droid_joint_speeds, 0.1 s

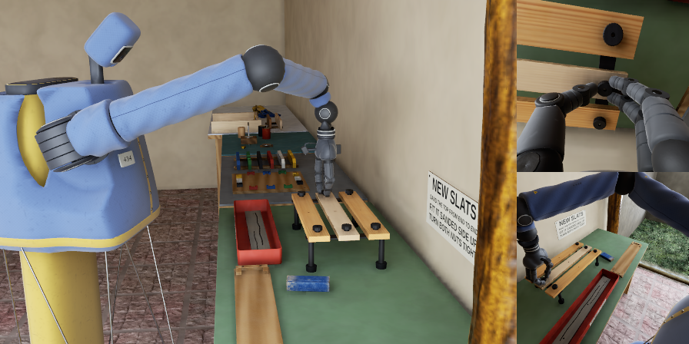R joints 111 -8 -105 81 -76 23 70, 715 290 139, 0 0 -100, -33 94 1, 16, tips 0 -20 176, 15 19 177, -15 19 177. Torso joints 599. Base. Camera 926 -1608 650, -22 95 -23, 97 22 -3

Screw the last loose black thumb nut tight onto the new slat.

[0.06, 0.01, -0.08, 0.05, 0.13, 0.07, 1.65, 0.99, 0.000, 0.000, 0.000, 0.000, 0.000, 0.000, 0.000, 0.000, 0.000, -0.002, 0.000, 0.000, 0.00]
